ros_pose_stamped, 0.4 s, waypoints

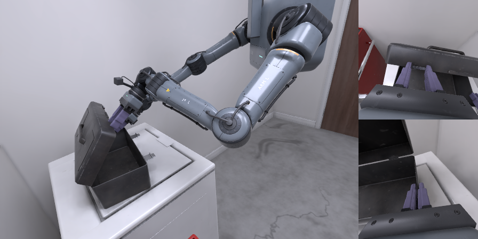R 812 -6 1016, 73 46 -50, 53 -84 1, 8. L 661 266 1184, 67 44 -61, 55 -84 0, 36. Camera 332 841 1457, 13 -89 -43, -99 -8 -13
right_pose: {position: {x: 0.8119, y: -0.0058, z: 1.0155}, orientation: {x: -0.831, y: -0.243, z: -0.481, w: 0.137}}
right_gripper: {position: 0.0080}
left_pose: {position: {x: 0.6605, y: 0.2660, z: 1.1836}, orientation: {x: -0.859, y: -0.255, z: -0.426, w: 0.127}}
left_gripper: {position: 0.0359}

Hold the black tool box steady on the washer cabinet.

right_pose: {position: {x: 0.8117, y: -0.0037, z: 1.0165}, orientation: {x: -0.831, y: -0.243, z: -0.481, w: 0.138}}
right_gripper: {position: 0.0000}
left_pose: {position: {x: 0.7158, y: 0.3003, z: 1.2238}, orientation: {x: -0.884, y: -0.260, z: -0.374, w: 0.107}}
left_gripper: {position: 0.0269}
